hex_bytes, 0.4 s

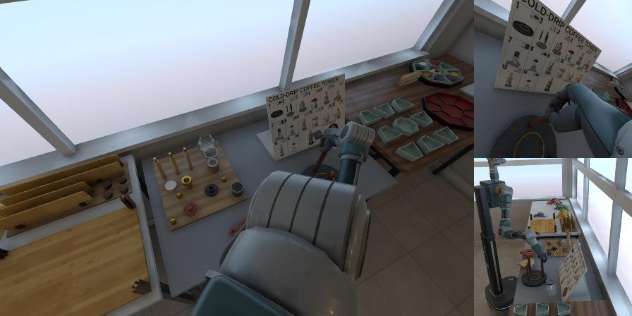R 342 640 520, 0 100 0, 12 0 99, 0, tips 25 50 118, 22 59 125, 5 59 124, -10 41 58, -22 41 53. Base. Head -61 53. Camera 803, 0 80 60, 100 0 0

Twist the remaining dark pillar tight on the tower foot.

7F27F77FC8008008009CD7D073781980486380F80C8538187FD7FD8488077EA82E7FE8047FC800800
